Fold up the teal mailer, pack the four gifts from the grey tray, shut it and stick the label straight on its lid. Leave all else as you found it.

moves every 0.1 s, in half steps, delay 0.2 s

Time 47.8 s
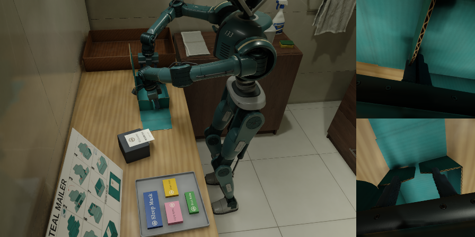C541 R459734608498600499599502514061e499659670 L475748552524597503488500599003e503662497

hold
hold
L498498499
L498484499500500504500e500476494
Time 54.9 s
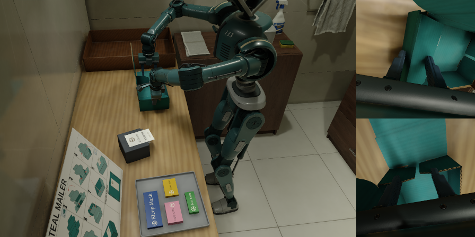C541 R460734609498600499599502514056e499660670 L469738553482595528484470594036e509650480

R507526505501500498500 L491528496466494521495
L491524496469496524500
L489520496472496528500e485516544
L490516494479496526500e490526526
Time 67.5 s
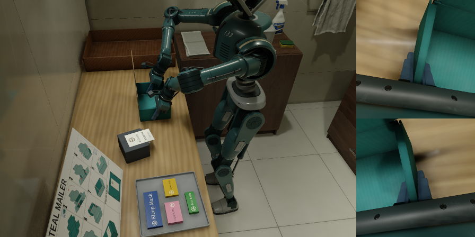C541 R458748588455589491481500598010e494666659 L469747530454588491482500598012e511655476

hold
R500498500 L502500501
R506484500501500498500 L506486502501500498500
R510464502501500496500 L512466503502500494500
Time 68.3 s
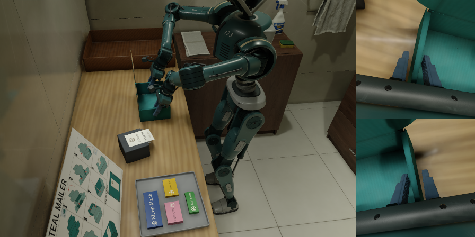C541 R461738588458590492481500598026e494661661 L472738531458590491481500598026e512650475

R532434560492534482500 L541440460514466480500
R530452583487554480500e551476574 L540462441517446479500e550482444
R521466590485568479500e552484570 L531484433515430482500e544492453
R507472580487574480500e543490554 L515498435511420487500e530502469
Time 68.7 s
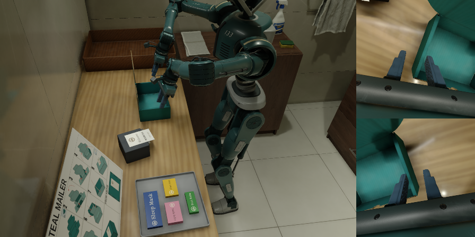C541 R468722597467594494498506600030e499652670 L480723525470595493464496593042e520640467

R495476567488578480500e530494533 L501508436508416490500e519508479
R486478557490578481500 L500510435506418491500
R484478552493578480500 L505510422502428494500
R485478550493578480500 L512506404501442496500
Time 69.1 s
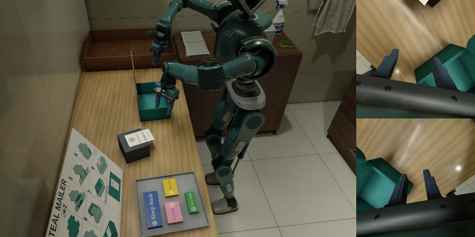C541 R468716615481598500557511581030e509650682 L483722510487598488415495552063e528640458

R485478548493578480500 L521504381501456496500
R485478544494574483500 L524500368501466496500
R489482534495558485500 L529500361501472498500
R492488525497540490500 L529502361501474498500
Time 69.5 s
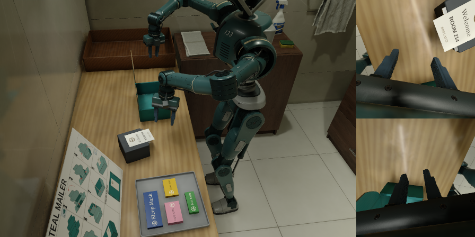C541 R465711625496600501593504537030e511649685 L487723486494599485402497519063e542643447

R495494513500520496500 L519504364501476498500
L505506367501476498500
R498502499500500500500 L485512369501480498500
L468518374499484497500
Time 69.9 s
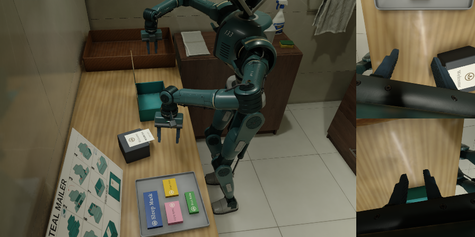C541 R464709628500600500598500519030e512649685 L491724458498599486400498500063e559648440

R500502500 L460522377498486499500
L458522378500486500500
L457522380500486500500
L456520388500488500500
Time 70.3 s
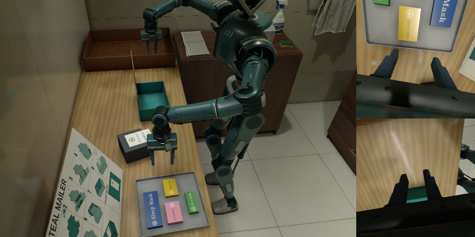C541 R464709628500600500598500520030e512649685 L485727434501599486400500490063e557650440

L463518413500490500500
L474512440498494499500
L486506471
L493502491499500502500
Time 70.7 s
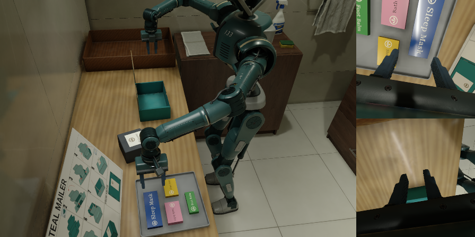C541 R464709628500600500598500520030e512649685 L478732412503599487402501481063e542655446

hold
hold
L500514496
L500530489
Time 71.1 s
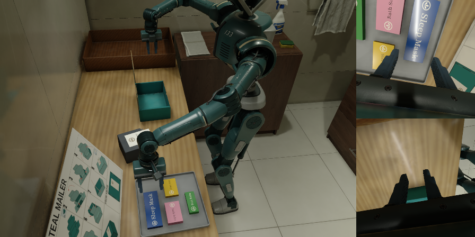C541 R464709628500600500598500520030e512649685 L477732411503599487402500481063e541656447

L498552482
L497564480
L500562485
L501552492
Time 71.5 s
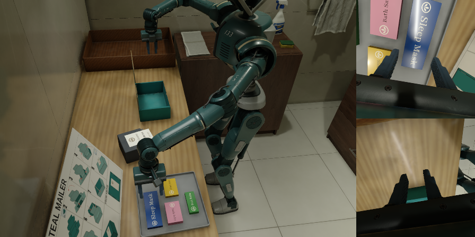C541 R464709628500600500598500520030e512649685 L477739408503599487402500481063e538659448

L499536497
L498524499
hold
L500504500
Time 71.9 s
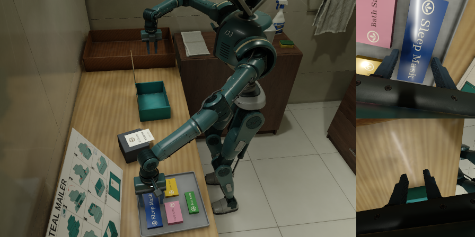C541 R464709628500600500598500520030e512649685 L477749406503599487402500481063e533668453

hold
L500500500500500500497
L500500500
L500500500500502500497
hold
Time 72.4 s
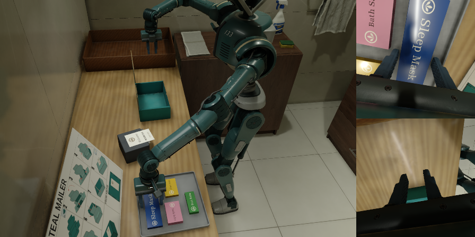C541 R464709628500600500598500520030e512649685 L477750406502599487402500481060e533669453

L500500500500500500497
L500500500
L500500500500500500497
hold
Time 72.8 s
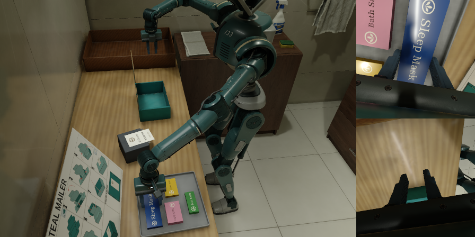C541 R464709628500600500598500520030e512649685 L477750406502599487402500482055e533669453

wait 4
L501500498
hold
hold
hold
L500486500
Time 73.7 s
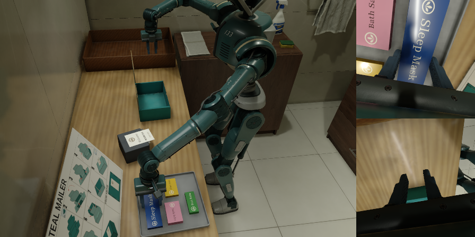C541 R464709628500600500598500520030e512649685 L477750406502599487402500482054e533669453

L501470503
L504452512
L510442530e542442465
Re502492501 L517438554e556434462
L524444576
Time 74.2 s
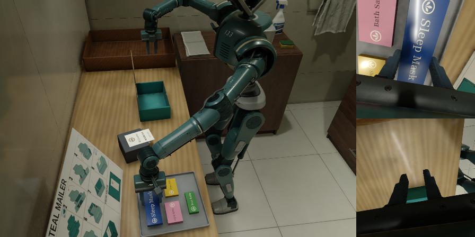C541 R464709628500600500598500520030e512649685 L477743408502599486402500482054e539660448

L528450593
L531458602
L532464609
L535470615
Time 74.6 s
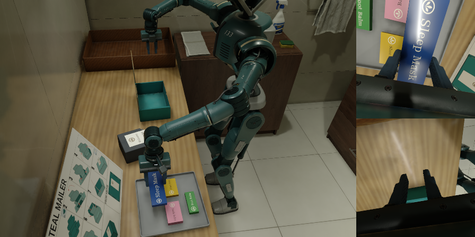C541 R464709628500600500598500520030e512648685 L482732424502599486402499482054e552651442

L533474618501500498500
L530478621e502486501
L517482625
L503488628
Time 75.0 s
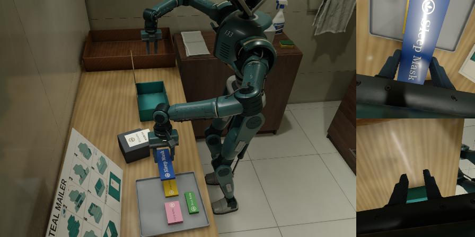C541 R464709628500600500598500520030e512648685 L489725448502599486402499482054e558649440

L487494632
L477500635
L473500635e405480551
L473502635500498500500
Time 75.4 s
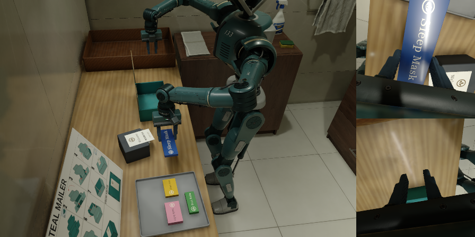C541 R464709628500600500598500520030e512648685 L489723471502599486402500482054e550646443

L471500635
L471502633
L470504632e415498585
L468506631e420498595
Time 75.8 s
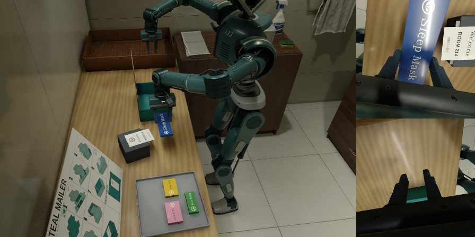C541 R464709628500600500598500520030e512648685 L483723503503599486402500481054e525643459

L467506633
L468506631
L468506631
L467506629
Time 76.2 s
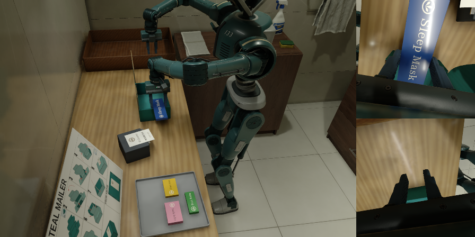C541 R464709628500600500598500520030e512648685 L476724530503599486402500481054e510645481

L470512621
L474518606
L482522574
L489520543
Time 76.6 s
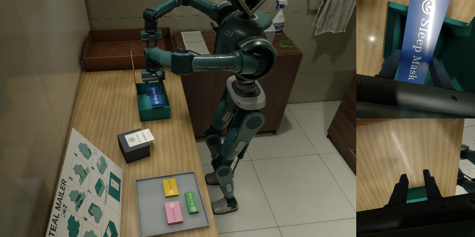C541 R464709628500600500598500520030e512648685 L470726553503599486402500481054e503648499

L495512517
L499506504
hold
L499500497
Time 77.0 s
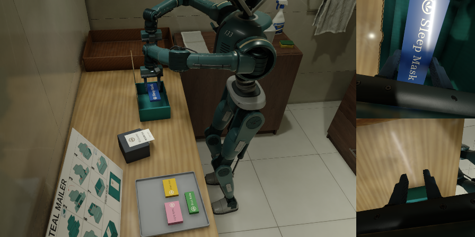C541 R464709628500600500598500520030e512648685 L468730565503599486402500481054e501652510

hold
hold
L501510498
L501526498
L500550496
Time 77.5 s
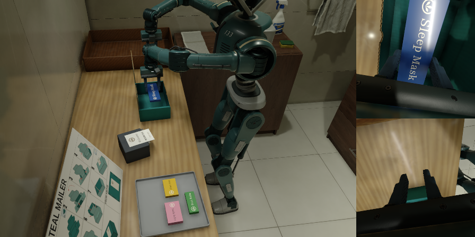C541 R464709628500600500598500520030e512648685 L468730565503599486402500481054e501653510

L499568497
L500574500
L500568500
L500548500
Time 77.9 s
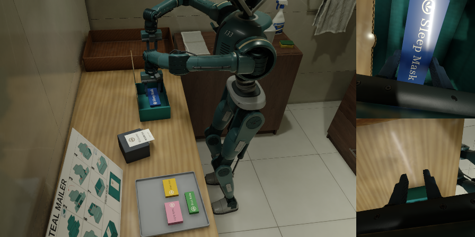C541 R464709628500600500598500520030e512648685 L468741564503599486402500481054e501660512

L500528500502500501513
L500510500
L500502500500500500500
hold
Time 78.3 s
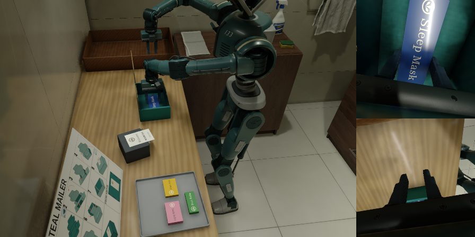C541 R464709628500600500598500520030e512648685 L468750564503599487402500481054e502665513

hold
L500500500
hold
hold
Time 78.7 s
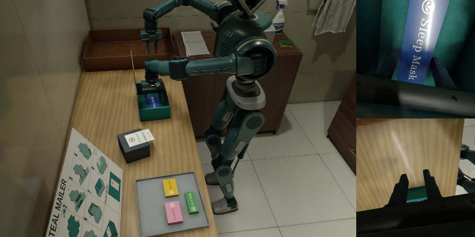C541 R464709628500600500598500520030e512648685 L468750564503599486402500481067e502665513

L500496500
L500478500
L500454500
L501424498e497448486
Re500500500 L502404494500500500505e500436478
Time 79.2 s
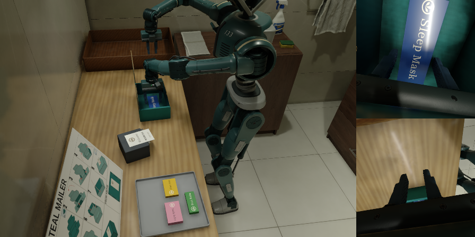C541 R464709628500600500598500520030e512648685 L468749564503599486402500481067e501664513

L507410471e505440455
L515434439503500499500e511450429
L523462404504500500500e521464397
L529482378504500500500e536476376
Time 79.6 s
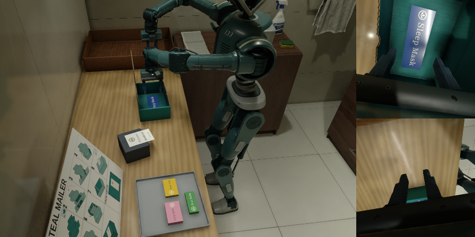C541 R464709628500600500598500520030e512648685 L469729560502599487402500481072e502650503

L531490366504500500500e552480368
L534492365504500500500
L533490367504500500500
L534490365504502500500
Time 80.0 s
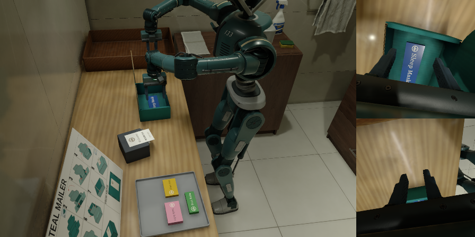C541 R464710628500600500598500520030e512648685 L475725535502600491402500481072e512645476

L532492364504500501500
L532494364504500501500e598500410
L527496365e599502423
L527500365503500499500e598508436
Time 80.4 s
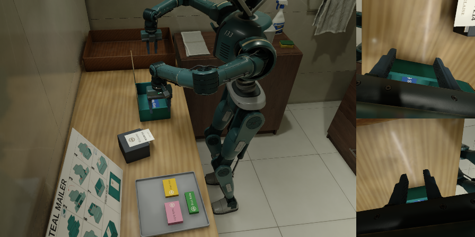C541 R464709628500600500598500520030e512648685 L482723507501600494402500481072e531645454

L528502363503500499500
L528500363
L526502364502500501500
L525506366
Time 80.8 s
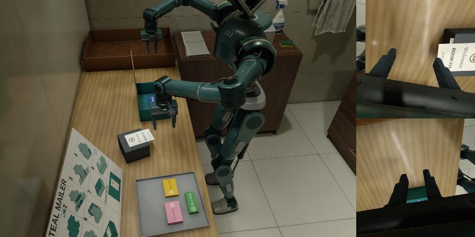C541 R464709628500600500598500520030e512648685 L488723479501600497402500482072e552648442

L520514368503500499500
L512522371e535508492
L509528374502500501500
L508530381
